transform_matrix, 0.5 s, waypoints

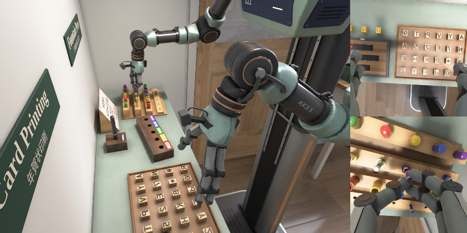R 438 -467 112, 11 -13 -99, 25 -96 16, 0, tips 0 -7 145, 12 8 147, -12 2 144. L 402 265 268, 37 0 -93, 0 -100 0, 126, tips 0 75 145, 12 -74 147, -12 -74 147. Base. Camera 527 576 625, -22 -80 -56, -96 27 0
right matrix: 0.963 0.248 0.108 0.438 0.261 -0.956 -0.132 -0.467 0.070 0.155 -0.985 0.112; gripper: 0.000; thumb: 0.000 -0.007 0.145; index: 0.012 0.008 0.147; middle: -0.012 0.002 0.144
left matrix: 0.929 -0.002 0.371 0.402 -0.002 -1.000 -0.002 0.265 0.371 0.001 -0.929 0.268; gripper: 0.126; thumb: 0.000 0.075 0.145; index: 0.012 -0.074 0.147; middle: -0.012 -0.074 0.147
base: 0.000 0.000 0.000

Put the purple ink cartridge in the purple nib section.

right matrix: 0.963 0.248 0.111 0.437 0.258 -0.961 -0.098 -0.470 0.082 0.123 -0.989 0.100; thumb: 0.000 0.002 0.141; index: 0.012 -0.003 0.142; middle: -0.012 0.001 0.143
left matrix: 0.929 -0.002 0.371 0.402 -0.002 -1.000 -0.002 0.265 0.371 0.002 -0.929 0.268
